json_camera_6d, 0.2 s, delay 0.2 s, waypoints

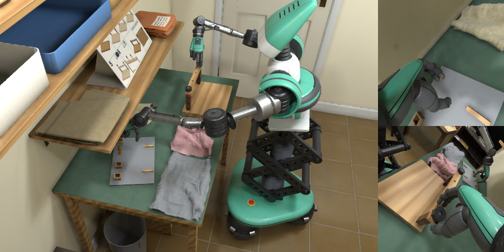R 61 -365 2045, -1 75 67, -8 66 -74, 48, tips 15 15 125, 24 78 126, 7 79 126, -10 40 66, -22 39 60. L -279 53 1748, -1 74 67, 87 34 -36, 47, tips 15 -16 125, 23 -77 125, 6 -78 125, -10 -40 66, -21 -39 60. Base. Camera 1286, 0 -74 -67
{"right": {"position": [0.061, -0.365, 2.045], "rotation": [0.997, 0.057, -0.056, -0.080, 0.664, -0.744], "gripper": 0.048, "thumb": [0.015, 0.015, 0.125], "index": [0.024, 0.078, 0.126], "middle": [0.007, 0.079, 0.126], "ring": [-0.010, 0.040, 0.066], "little": [-0.022, 0.039, 0.060]}, "left": {"position": [-0.279, 0.053, 1.748], "rotation": [0.494, -0.581, 0.646, 0.869, 0.337, -0.361], "gripper": 0.047, "thumb": [0.015, -0.016, 0.125], "index": [0.023, -0.077, 0.125], "middle": [0.006, -0.078, 0.125], "ring": [-0.010, -0.040, 0.066], "little": [-0.021, -0.039, 0.060]}, "base": [0.000, 0.000, 0.000]}

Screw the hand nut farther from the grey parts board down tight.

{"right": {"position": [0.060, -0.365, 2.045], "rotation": [0.996, 0.061, -0.060, -0.085, 0.662, -0.745], "gripper": 0.039, "thumb": [0.015, 0.020, 0.125], "index": [0.024, 0.072, 0.126], "middle": [0.007, 0.073, 0.126], "ring": [-0.010, 0.041, 0.065], "little": [-0.021, 0.039, 0.059]}, "left": {"position": [-0.279, 0.053, 1.748], "rotation": [0.494, -0.582, 0.646, 0.869, 0.337, -0.361], "gripper": 0.047, "thumb": [0.015, -0.015, 0.125], "index": [0.024, -0.078, 0.125], "middle": [0.006, -0.078, 0.125], "ring": [-0.010, -0.040, 0.066], "little": [-0.021, -0.039, 0.060]}, "base": [0.000, 0.000, 0.000]}
